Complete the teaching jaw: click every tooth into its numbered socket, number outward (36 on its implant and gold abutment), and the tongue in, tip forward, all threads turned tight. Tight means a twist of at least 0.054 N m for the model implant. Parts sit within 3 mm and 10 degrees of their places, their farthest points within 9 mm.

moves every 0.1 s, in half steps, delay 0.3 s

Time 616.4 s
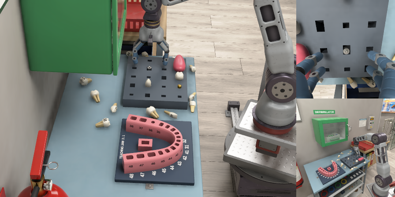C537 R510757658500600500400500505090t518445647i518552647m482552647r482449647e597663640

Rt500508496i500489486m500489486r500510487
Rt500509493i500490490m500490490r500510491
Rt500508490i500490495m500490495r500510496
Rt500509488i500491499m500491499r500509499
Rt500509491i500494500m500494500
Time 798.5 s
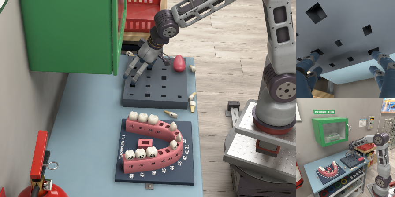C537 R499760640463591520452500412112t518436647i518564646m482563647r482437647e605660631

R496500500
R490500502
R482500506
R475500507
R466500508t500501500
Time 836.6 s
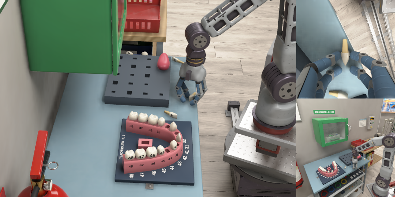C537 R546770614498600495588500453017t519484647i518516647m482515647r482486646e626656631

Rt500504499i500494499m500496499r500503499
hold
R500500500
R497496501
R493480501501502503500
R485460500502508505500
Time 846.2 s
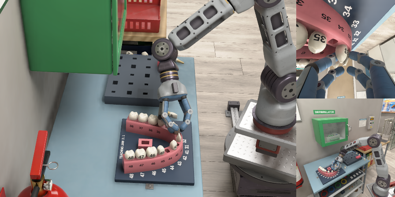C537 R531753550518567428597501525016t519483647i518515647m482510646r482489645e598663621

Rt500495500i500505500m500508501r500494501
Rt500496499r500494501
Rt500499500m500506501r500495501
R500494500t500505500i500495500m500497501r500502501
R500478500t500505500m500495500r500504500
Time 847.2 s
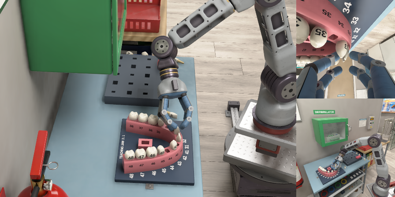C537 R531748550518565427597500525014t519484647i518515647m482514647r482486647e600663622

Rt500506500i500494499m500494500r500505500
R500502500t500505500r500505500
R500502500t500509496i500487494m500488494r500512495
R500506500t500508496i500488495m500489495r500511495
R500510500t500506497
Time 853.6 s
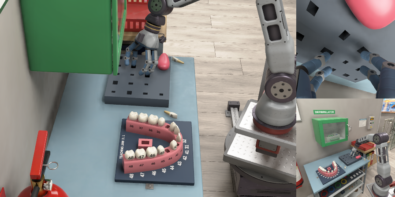C537 R498760646468591472566500425064t518460647i518540646m482540647r482460647e600662642

R496502500
R489502500
R480502500
R471500501
R463500500t499495501i500497501
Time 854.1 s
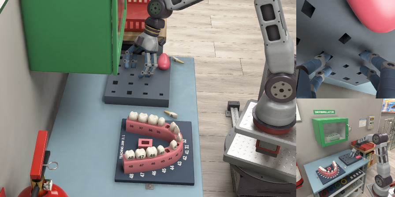C537 R497763646469591472566500425063t519461647i518540646m482540647r482460647e598663642

R461500501t499492501i500494501
R468500500t499489501i500492501
R481500499t499487501i500489501
R490500498t499485501i500488501
R496500498t499485501i500487500
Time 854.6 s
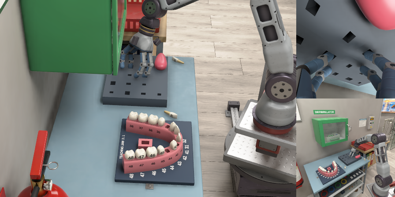C537 R492763647470591472566499425064t519468646i518548646m482540647r482460647e593665643

Rt499486501i500488500
Ri500489500
Rt500490500i500490499
Rt500495500i500493500m500498500r500502500
R495496502t500501499i500490498m500493499r500507499
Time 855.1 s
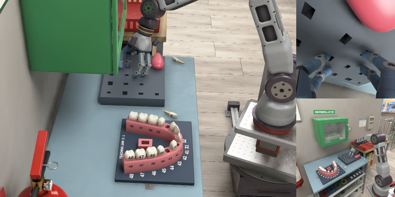C537 R492763646469591472566499425066t518459647i518541647m482540647r482460647e593665643

R497476503i500494499m500495499r500505499
R498456499t500501500i500498500m500501500r500499500
R503448477i500503500m500506500r500494500
R511454448
R515452422m500504500
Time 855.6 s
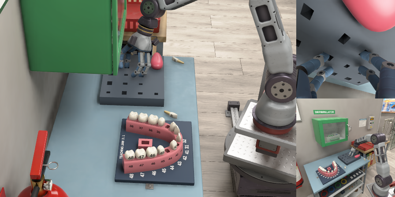C537 R491760646468591472566500425062t518459646i518537646m482535646r482465646e595664642

R520452404
R523450397
R524452395
R524454395501498498500
R523456393502498496500
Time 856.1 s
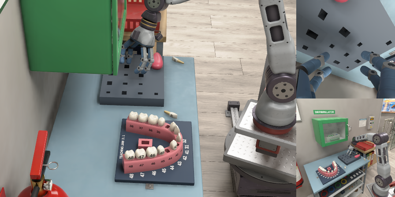C537 R495747628468591472566500425067t518459647i518541647m482541646r482459646e606660635

R524460391502500494500
R525466389506500492500
R523472388506500490500
R522480386510500487500
R522486384513500484500
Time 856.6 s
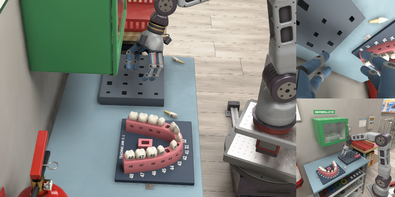C537 R502735600471592475566500425067t518459647i518541647m482542646r482459646e612659629

R522494384515500480500
R521498383517500479500
R520502385518500477500
R520502394516500478500
R517502407514498482500
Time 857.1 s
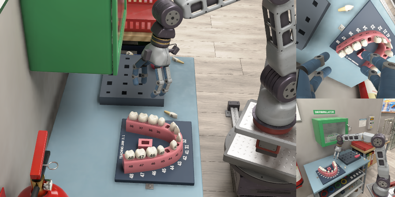C537 R509731569485598487566500425067t518459647i518541647m482542646r482459646e602663616

R511512437509498489500
R507522468
R502514490
hold
R500500500501500498500
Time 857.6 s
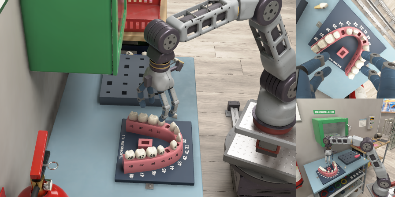C537 R514733546500600500566500425067t518459647i518541647m482542646r482459646e591671601

hold
hold
B501500500
B507502500
B517507500
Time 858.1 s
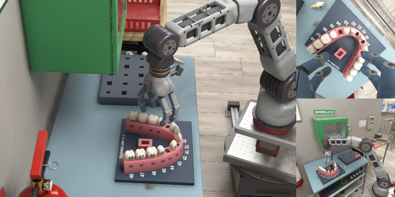C537 R514734546501600501566500425067t518459647i518541647m482542646r482459646e590671601

B530513500
B541517500
B550520500
B555522500
B558524500
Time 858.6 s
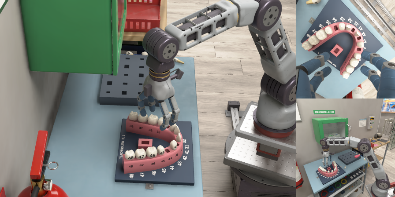C537 R514734536501600500566500425067t518459647i518541647m482542646r482459646e590671588

B558524500
B555522500
B549520500
R499500502 B540517500
B530512500
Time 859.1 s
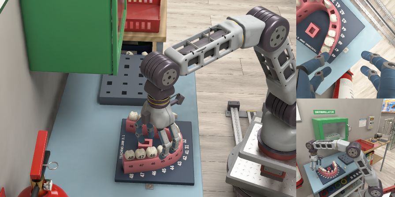C537 R513734503501600500566500425067t518459647i518541647m482542646r482459646e589671556

B518507500
hold
hold
hold
hold
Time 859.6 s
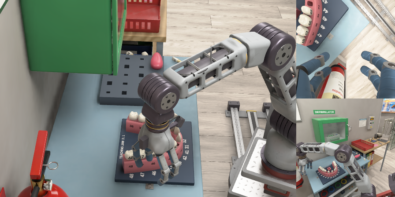C537 R512734485501600501566500425067t518459647i518541647m482542646r482459646e588671540

hold
R504500528501510503500t500501500i500499500m500499500r500501500
R507500557503522503500t500504500i500496500m500496500r500504500
R511498589504534506500t500508500i500492500m500492500r500508500
R513500609505540509500t500510500i500490500m500490500r500510500
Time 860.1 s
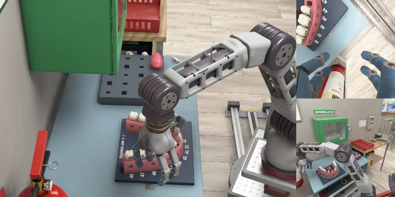C537 R512734486501600501566500425067t518459647i518541647m482542646r482459646e589670542

R516496624504546510500t500511500i500489500m500488500r500512500
R517500626504548510500t500511500i500488500m500488500r500512500
R519498627504548510500t500506499i500492499m500492499r500508499
R519498627504548512500t500520493i500472490m500473490r500527490
R519498627504548512500t500502500i500499500m500499500r500500501
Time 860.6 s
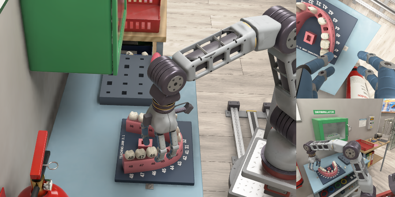C537 R515734513494600505535506407043t518471647i518530647m482530646r482471646e603661557

R519500627504546512500t500505499i500493499m500493499r500506499
R519506627501546513500t500492504i500511505m500511505r500489505
R521512626500546515500r500494502
R523522622501546513500i500506502m500506502
R522534620501544513500t500498500
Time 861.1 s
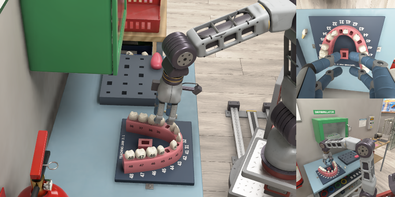C537 R519734548486598511491510401018t518482645i518516644m482516644r482483645e619657569

R519554610499540513500
R518570598499536513500
R515578584499532513500
R513574568500526511500
R508562544500516506500
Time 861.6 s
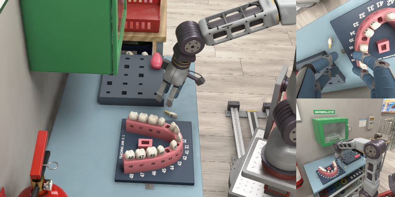C537 R524744580479597516451504413029t518477647i518522647m482523647r482477646e628656573

R503548523501508503500
R501526507
R502508501
R500500500500500500500
hold
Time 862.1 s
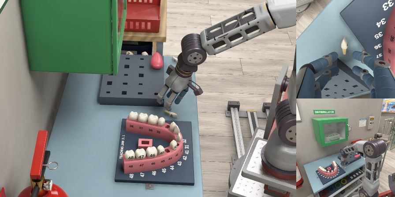C537 R527760593476595519437500422030t518477647i518522647m482523647r482477646e625656573

hold
R500510500500498500500
R500522500500496500500
R500528500500496500500
R500526500t500502500i500498500m500498500r500502500
R500526500t500506500i500494500m500495500r500505500
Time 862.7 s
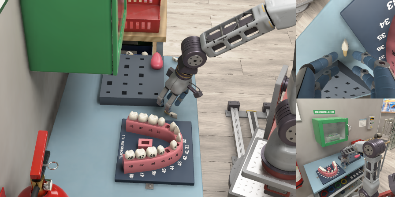C537 R527762593476595519438500422030t518477647i518522647m482523647r482477646e624657573

R500524500t500509500m500491500r500508500
R502516501t500505500i500494500m500495500r500505500
R500506500t500505500i500494500m500495500r500505500
Rt500501500i500498500m500499500r500501500
Rt500503498i500495498m500495498r500504498
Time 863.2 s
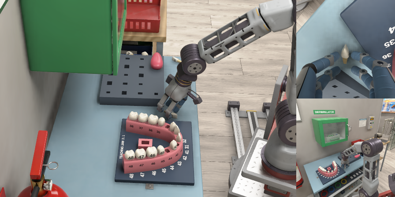C537 R527769593476595519439500421018t518484647i518518647m482517647r482483647e620657574

Rt500503498i500496498
Rt500504499i500495498m500496499r500504499
hold
hold
hold
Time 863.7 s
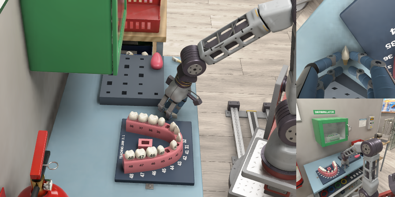C537 R527769593476595519439500421014t518485646i518515646m482511645r482488645e620657574

R500500500500502500500
R503498497498518499500
R508498492499534497500
R511498489502550496500
R514500486502562496500
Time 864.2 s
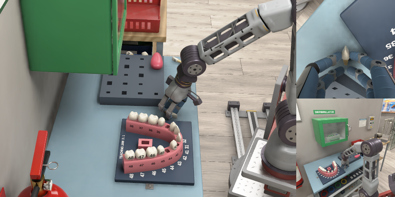C537 R527769593476595519437500422013t518486647i518515646m482510645r482489645e620657574

R512500488501556498500
R508502490503540499500
R506504496502522501500
hold
hold
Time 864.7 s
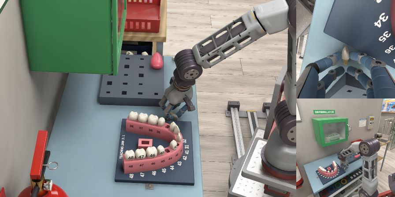C537 R530769590490595528409502459014t518486647i518515646m482510645r482490645e616657573

hold
R500500500503498499500t500502499i500498500
R501500498504500500500t500499500i500499500
R501500498500500500500i500501500m500501500r500499500
R500502500
